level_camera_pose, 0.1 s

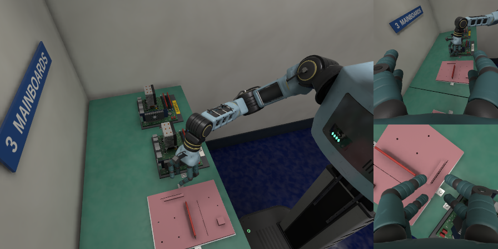R -31 701 411, -30 90 -32, -78 -4 63, 26, tips 19 -21 131, 19 21 131, -19 22 131, -19 -21 130. L 184 395 33, -62 18 77, 77 36 53, 112, tips 19 66 131, 19 -66 131, -19 -66 131, -19 66 131. Base. Camera 813, -1 72 70, 100 1 0
R492675353470590468422496563026t500500500i500500500m500500500r500500500 L546599258438518577577536553112t500500500i500500500m500500500r500500500 B500500500

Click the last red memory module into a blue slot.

R496676341489596473406498533026r500499500 L546599258439518577577536553112
